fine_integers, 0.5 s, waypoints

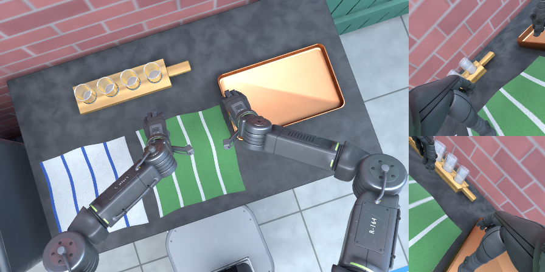R 539 -226 67, 1 0 -100, 100 3 1, 78, tips 13 -6 105, 18 85 106, 4 85 106, -10 85 103, -23 84 88. L 566 -17 66, 1 -1 -100, -99 12 -1, 78, tips 13 6 105, 18 -85 105, 3 -84 105, -10 -85 103, -24 -84 88. Base. Camera 415 -90 1125, 8 -3 -100, -37 -93 0
53950,-22621,6664,21785,22533,177,7790,1258,-582,10466,1763,8485,10565,370,8451,10556,-1047,8538,10257,-2339,8410,8787,56598,-1713,6600,-20872,23456,-155,7821,1288,618,10458,1775,-8498,10544,280,-8430,10509,-1048,-8532,10260,-2384,-8446,8772,0,0,0

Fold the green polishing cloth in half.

53925,-22471,6755,21791,22530,187,7831,1269,-663,10457,1768,8496,10563,375,8450,10555,-1043,8556,10254,-2353,8427,8791,56558,-1598,6646,-20876,23449,-163,7764,1293,614,10479,1768,-8526,10541,286,-8410,10501,-1044,-8550,10256,-2375,-8461,8778,-8144,5033,349
